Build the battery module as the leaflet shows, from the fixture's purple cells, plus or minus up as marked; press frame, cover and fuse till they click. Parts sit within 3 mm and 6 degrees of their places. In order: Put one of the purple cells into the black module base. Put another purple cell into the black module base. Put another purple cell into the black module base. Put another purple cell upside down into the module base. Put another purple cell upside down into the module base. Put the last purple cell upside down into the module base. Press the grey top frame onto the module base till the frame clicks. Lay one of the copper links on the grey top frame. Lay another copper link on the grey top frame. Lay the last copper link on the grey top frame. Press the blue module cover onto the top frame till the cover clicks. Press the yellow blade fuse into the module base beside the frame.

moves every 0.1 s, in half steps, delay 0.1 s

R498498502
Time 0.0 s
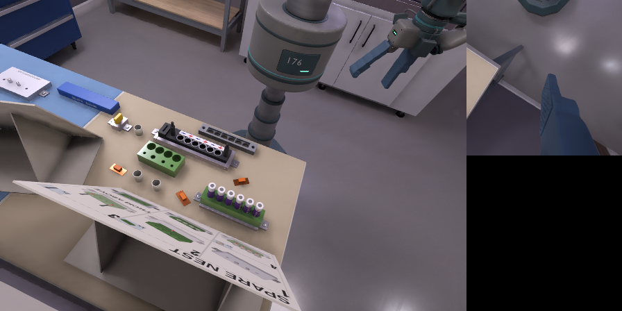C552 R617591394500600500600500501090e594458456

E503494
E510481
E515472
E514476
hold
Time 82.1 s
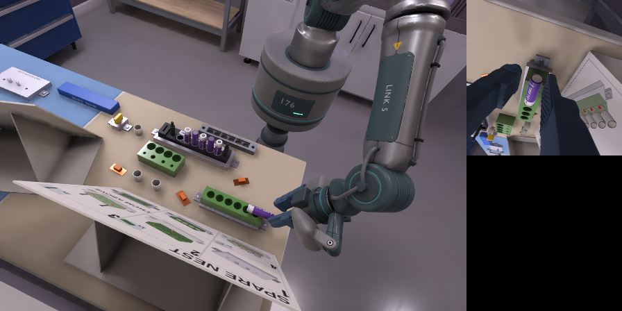C552 R545636311458589516464500407030e578524379

R508498499510498526500
R507498502507500519500
R501496504
R499498503501500504500
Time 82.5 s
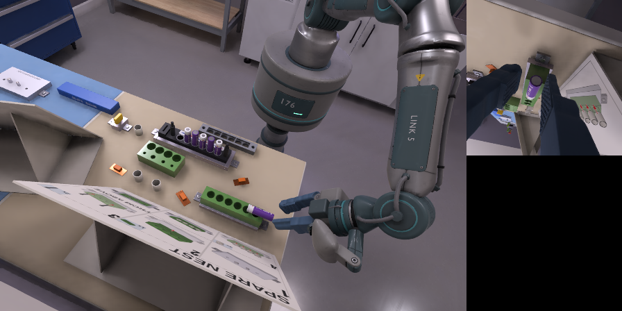C552 R547636310440577523465500406030e586533374

hold
hold
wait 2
R497498503
hold
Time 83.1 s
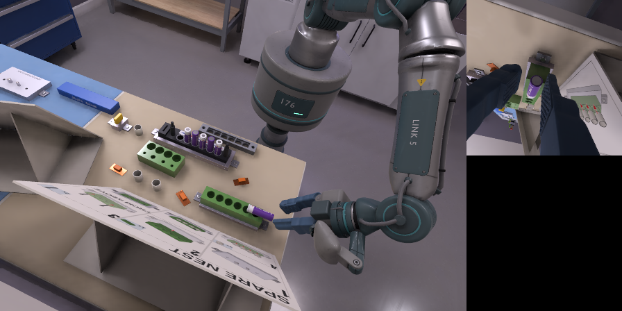C552 R547636310440576523465500406030e586533374

R497498503
hold
hold
R491506505
R486516507
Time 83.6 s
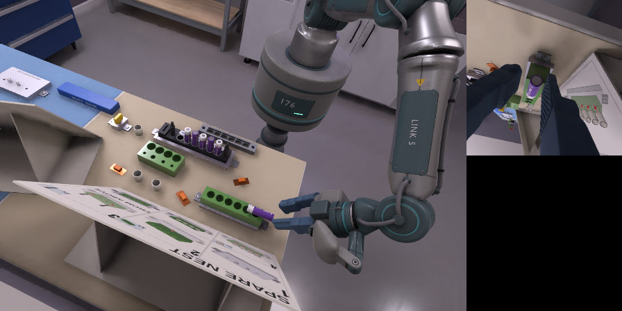C552 R547636310440576523465500406030e585533374

R480522509
R481520511
R484514510
R492506507500500500482
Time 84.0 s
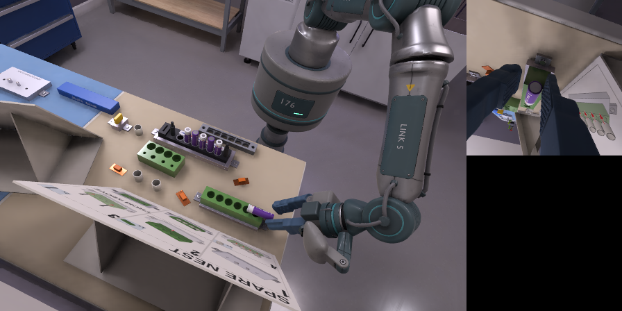C552 R543641311440576523465500406030e584534374

R498502505
R499498504
hold
hold
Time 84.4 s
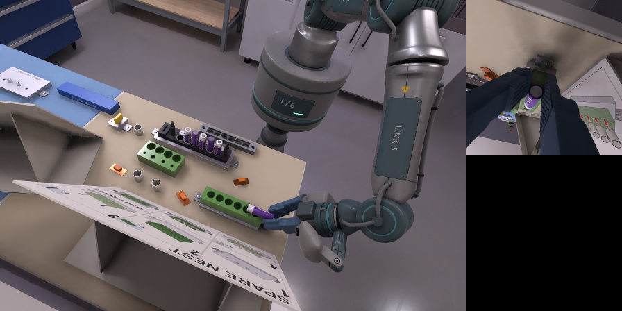C552 R543642312440576523465501406017e583535374

R499498503498500501493
R499498503498500501504
hold
hold
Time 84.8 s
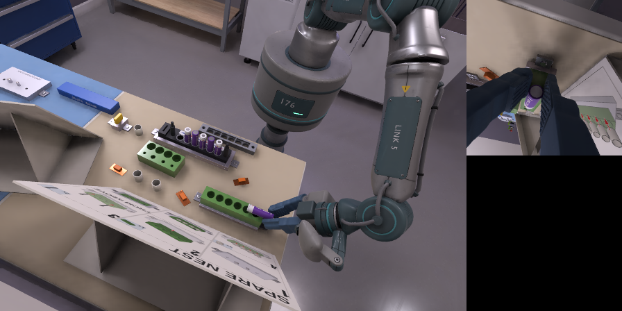C552 R542642312439576522465500406017e583535374

R500478504499500498500
R495462508498500494500
R479454525494500483500
R463460539490500474500
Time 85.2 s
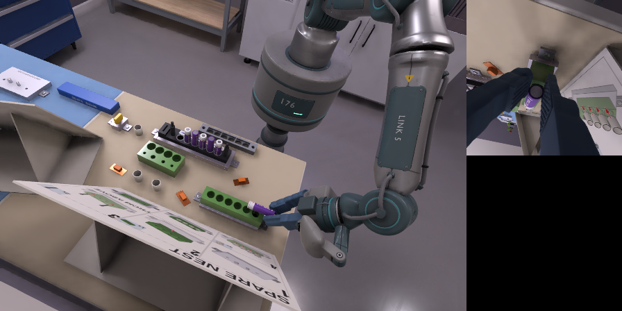C552 R541636314443580521465500406017e581527377

R455462546487500466500
R454466549487500464500
R454466549487500464500
R454466549487500464500
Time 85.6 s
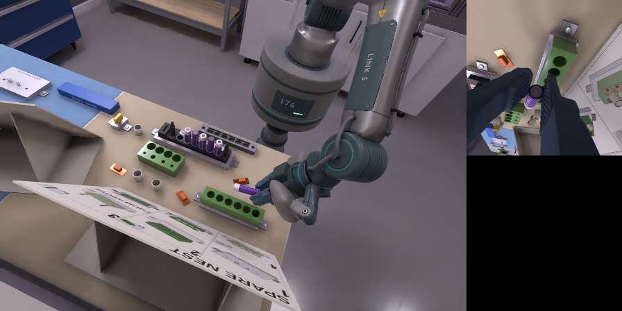C552 R532630323462591514465500406017e572514387

R454466549487502464500
R454466549488502464500
R455468549488500464500
R455468549486500465500
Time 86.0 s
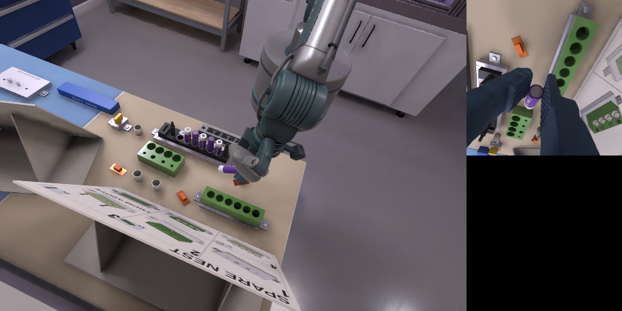C552 R523624333487599505465500406017e561504399

R455468551487500466500
R455468551487500466500
R455470550486500465500
R455470550486500465500
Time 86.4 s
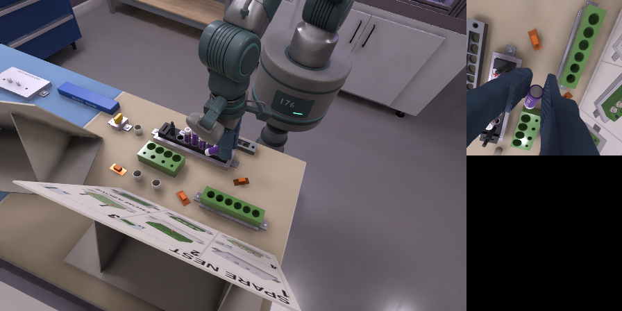C552 R513618343513599495465500406017e549499410

R455472550486498465500
R456476552486498465500
R455484551486500465500
R455492551487500466500
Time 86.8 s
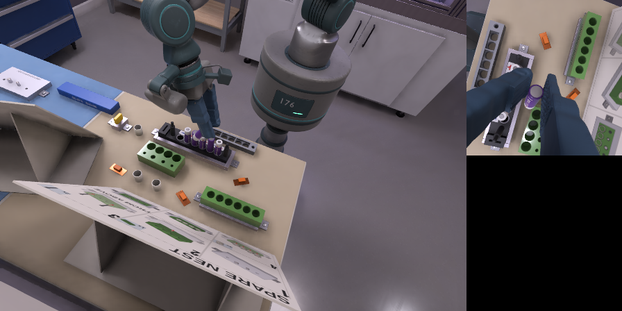C552 R502612353538591485465499406017e537501418

R455500551489500466500
R455506551488500464500
R455512551486500464500
R457514549487500466500
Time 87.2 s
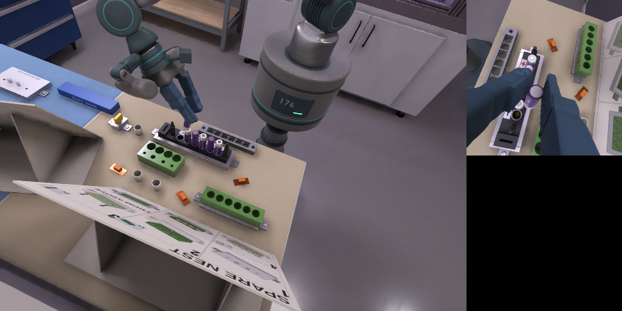C552 R490614365562575477465500406017e518514424

R467510538491500476500
R481506524494500483500
R494502513
hold
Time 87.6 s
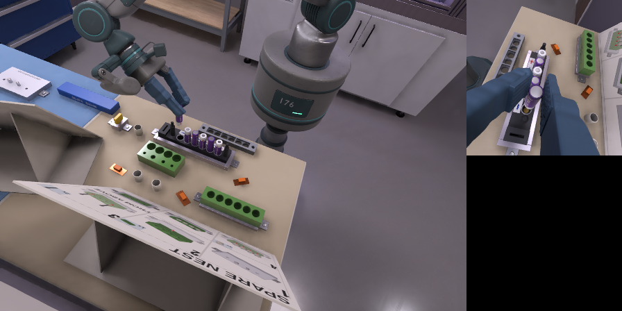C552 R485615371572564473465500406017e510522427

hold
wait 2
R503496501
R506496500
hold
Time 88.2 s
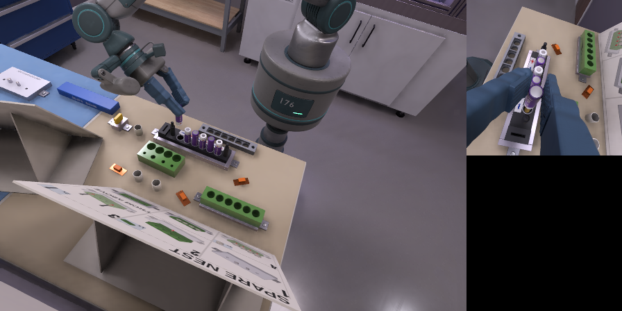C552 R485616371572564473465500406017e509523427

R504496500
hold
hold
R503510501498500501500
R504524500
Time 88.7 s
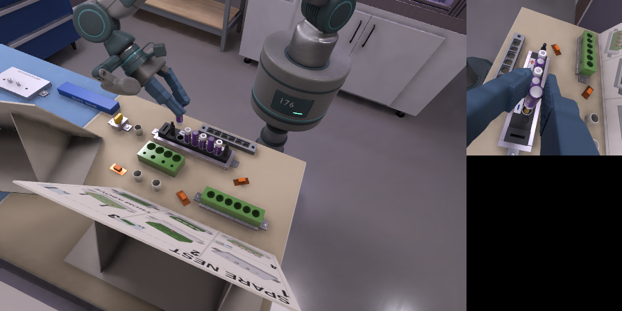C552 R485616371572564473465500406017e509523427

R504542500
R503554501
R503554503
R503544503
